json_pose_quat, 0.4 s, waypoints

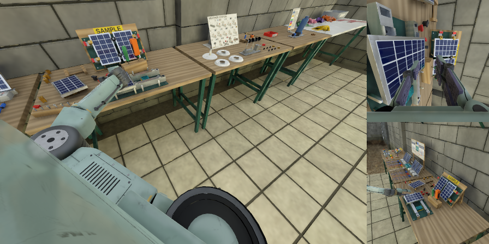R 639 730 985, 44 83 -34, 15 30 94, 37. Base. Head 29 49. Camera 224 36 1341, 58 32 -75, 48 -88 0
{"arm": {"position": [0.639, 0.730, 0.985], "rotation": [0.141, 0.196, 0.793, 0.559], "gripper": 0.037}, "base": [0.000, 0.000, 0.000], "head": [0.501, 0.849]}

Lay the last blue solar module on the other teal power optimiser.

{"arm": {"position": [0.639, 0.731, 0.983], "rotation": [0.141, 0.197, 0.794, 0.558]}, "base": [0.023, 0.035, 0.181], "head": [0.499, 0.849]}
